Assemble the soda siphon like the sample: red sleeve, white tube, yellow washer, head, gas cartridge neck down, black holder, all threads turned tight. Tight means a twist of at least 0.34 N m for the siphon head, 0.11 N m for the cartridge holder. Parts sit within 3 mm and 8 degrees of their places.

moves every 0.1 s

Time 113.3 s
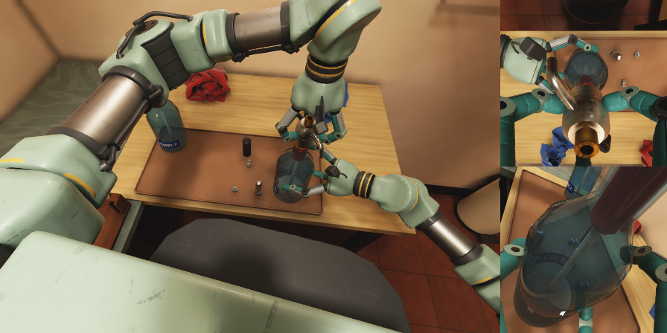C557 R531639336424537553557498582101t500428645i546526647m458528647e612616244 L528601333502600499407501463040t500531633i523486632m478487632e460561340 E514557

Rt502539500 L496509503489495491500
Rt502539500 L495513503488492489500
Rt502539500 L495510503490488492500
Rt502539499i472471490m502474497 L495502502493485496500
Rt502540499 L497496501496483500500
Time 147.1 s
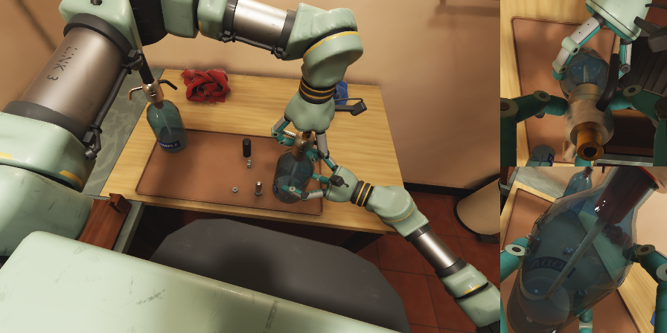C557 R531640336420519556557499582106t500429646i549528647m454530647e606623238 L526611334499600501539501408038t500533635i521485633m481488632e458539339 E514557

Rt501541499 L502499498499544499500
Rt501541499 L502499498500536500500
Rt501541499 L502499498500532500500
Rt501541499 L501499497500531500500
Rt501541499 L501499497499530500500
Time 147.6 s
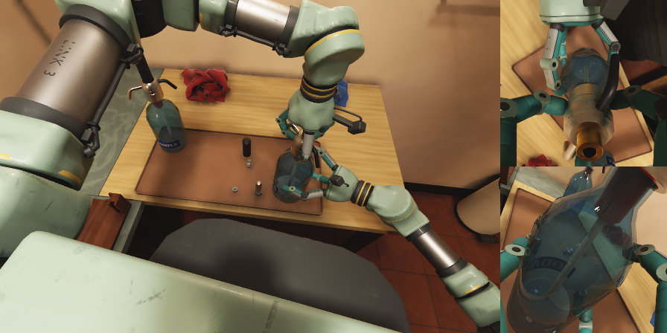C557 R531640336420519556557499582106t500429646i549528647m454530647e606623238 L527611334500600501484501401038t500534635i521486633m481488632e459536339 E514557

Rt501541499 L501499497499530500500
Rt501541499 L501499497499530500500
Rt501541499 L501499497500530499500
Rt501541499m506473498 L501499497500530500500
Rt501541499 L500499497500531500500
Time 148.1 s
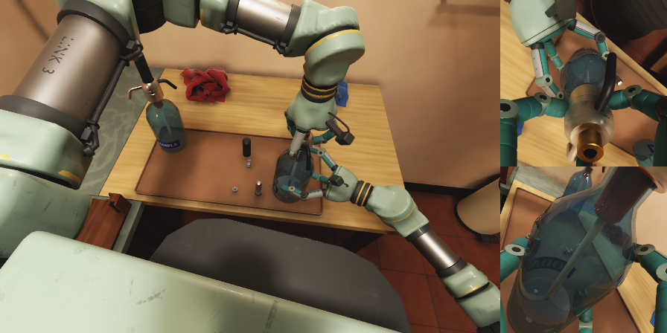C557 R531640336420520557557499582106t500428646i549528647m454530647e606623238 L527611334500600501444501417038t500534635i519484632m479490632e459534338 E514557

Rt501541499 L500499497499531500500i483520483m524510483
Rt501541499 L500498497499528500500
Rt501541499 L500498497500521500500i484522483m525508482
R499499499500500500500t501542499 L498499499500495500500
Rt501542499 L498499499
